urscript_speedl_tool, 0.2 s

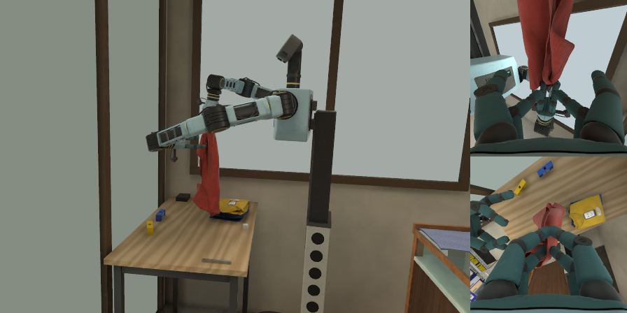R -124 149 1749, -14 99 2, 55 6 83, 0, tips 18 -2 131, 19 7 133, -19 7 132, -19 -9 133. L -185 205 1671, 65 3 76, -76 0 65, 112, tips 19 71 129, 19 -68 130, -19 -18 131, -19 18 131. Base. Camera 1450, 1 16 99, 100 -4 0

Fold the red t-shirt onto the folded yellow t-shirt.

speedl(in_tool([0.000, 0.000, 0.000, 0.00, 0.00, 0.00]), a=5) # right
rq_move(255) # right
set_thumb([0.000, 0.000, 0.000]) # right
set_index([0.000, 0.000, 0.000]) # right
set_middle([0.000, 0.000, 0.000]) # right
set_ring([0.000, 0.000, 0.000]) # right
speedl(in_tool([0.009, -0.008, 0.052, 0.00, 0.00, 0.00]), a=5) # left
rq_move(0) # left
set_thumb([0.000, 0.000, 0.000]) # left
set_index([0.000, 0.000, 0.000]) # left
set_middle([0.000, 0.000, 0.000]) # left
set_ring([0.000, 0.000, 0.000]) # left
set_base([0.000, 0.000, 0.00])
